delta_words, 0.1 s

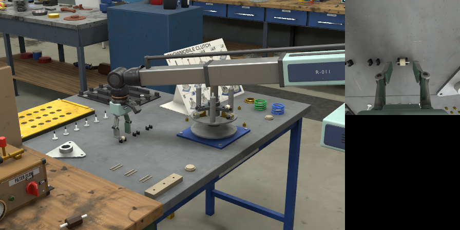R -216 754 1755, 0 100 0, -63 0 -78, 50. Base. Camera 795, -1 36 93, 100 2 0

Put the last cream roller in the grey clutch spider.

R down 19 B500500500
